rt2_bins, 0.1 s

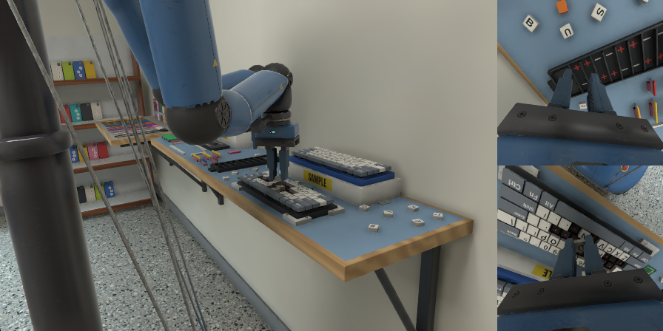R 376 3 65, 0 -1 -100, -65 76 0, 18. L 509 334 65, 0 -1 -100, -81 58 0, 28. Base. Camera -61 -722 319, 43 87 -26, 89 -45 -6

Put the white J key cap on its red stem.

0 129 139 128 128 127 100 218 135 144 128 130 127 143 180 128 128 128
